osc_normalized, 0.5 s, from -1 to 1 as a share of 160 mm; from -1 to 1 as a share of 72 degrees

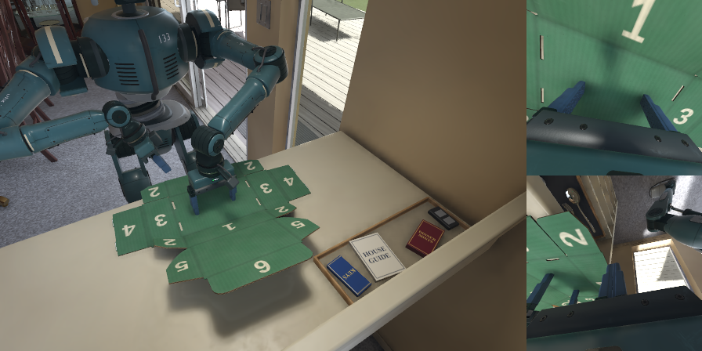R 306 -49 35, 19 40 -90, -98 11 -16, 0. L 490 26 15, 0 0 -100, 0 -100 0, 99. Base. Camera 1060 -176 646, -63 40 -66, 51 86 3

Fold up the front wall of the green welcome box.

[0.032, 0.027, -0.234, -0.014, -0.135, 0.000, 0.92, -0.001, -0.005, -0.006, 0.000, 0.000, 0.000, -0.82, 0.000, 0.000, 0.000]
